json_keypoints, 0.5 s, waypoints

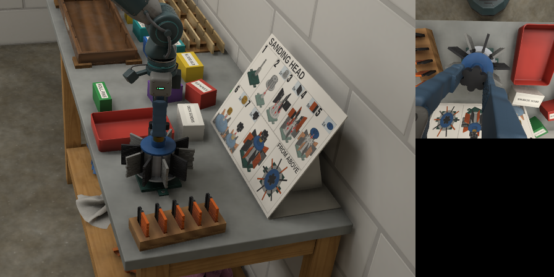R 657 -26 150, 1 -1 -100, 27 96 0, 41. Camera 292 -1296 993, 30 78 -55, 95 -31 8
{"arm": {"points": [656.0, -25.0, 269.7, 648.4, -54.9, 149.8, 665.1, 3.6, 149.6]}}

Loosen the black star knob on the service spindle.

{"arm": {"points": [634.9, -32.0, 269.6, 654.7, -48.2, 149.6, 615.0, -16.1, 149.6]}}
